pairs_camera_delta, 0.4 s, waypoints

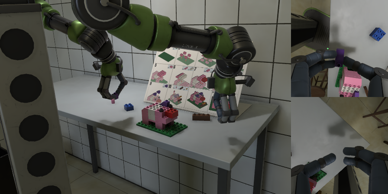R 227 68 788, 5 95 31, 11 30 -95, 14, tips 0 -16 129, 12 15 130, -12 15 130. L -113 3 982, 5 95 31, 61 -28 74, 10, tips 0 13 128, 12 -14 130, -12 -14 130. Base. Camera 1138, -6 -95 -31

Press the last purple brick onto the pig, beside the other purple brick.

R: position x=+1 y=+0 z=+0 rotation rx=+0.0 ry=+0.0 rz=+0.1 grip=-1 thumb thumb_x=+0 thumb_y=+0 thumb_z=+0 index index_x=+0 index_y=+0 index_z=+0 middle middle_x=+0 middle_y=+0 middle_z=+0 | L: position x=+105 y=+7 z=-55 rotation rx=-1.4 ry=+4.0 rz=+2.5 grip=-10 thumb thumb_x=+0 thumb_y=-9 thumb_z=-4 index index_x=+0 index_y=+9 index_z=-4 middle middle_x=+0 middle_y=+9 middle_z=-4 | base forward=+0 left=+0 turn_left=+0.0
